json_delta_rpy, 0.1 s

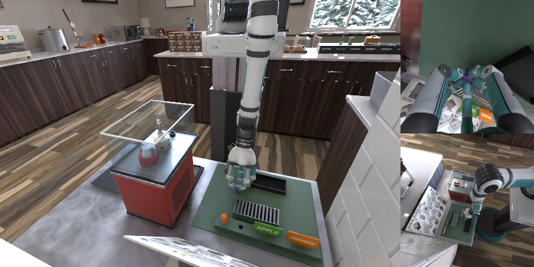R 471 133 35, 43 0 -91, 28 95 13, 19, tips 0 -18 146, 16 -5 145, 10 15 146, -10 14 146, -16 -5 145. Base. Camera 976 197 576, -79 -32 -53, -35 93 -4

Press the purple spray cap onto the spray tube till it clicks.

{"arm": {"position": {"x": -2.5, "y": -1.7, "z": -1.8}, "rotation": {"roll": 0.1, "pitch": -0.5, "yaw": 0.1}, "grip": 0.03}}
